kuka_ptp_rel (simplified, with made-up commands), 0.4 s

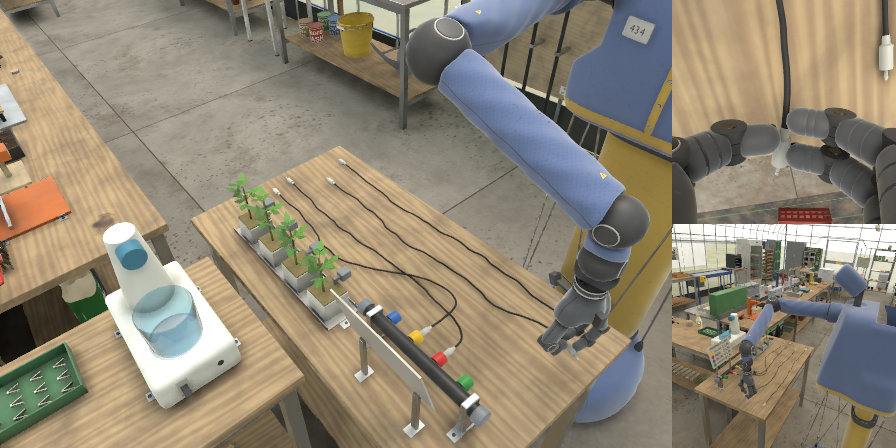R joints 90 -3 -114 97 -66 -3 23, 596 216 925, 0 0 -100, -97 23 0, 4, tips 0 -14 158, 15 11 160, -15 13 161. Torso joints 869. Base. Camera 1276 453 1849, -38 -63 -67, -81 58 -8

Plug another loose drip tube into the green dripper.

PTP_REL {A1 -0.42, A2 2.46, A3 2.41, A4 -1.17, A5 -2.54, A6 0.34, A7 12.38}
GRIP(0.4)
SET_thumb({thumb_x 0.0, thumb_y 1.5, thumb_z -0.9})
SET_index({index_x 0.0, index_y -0.4, index_z 0.5})
SET_middle({middle_x 0.0, middle_y -1.3, middle_z -0.4})
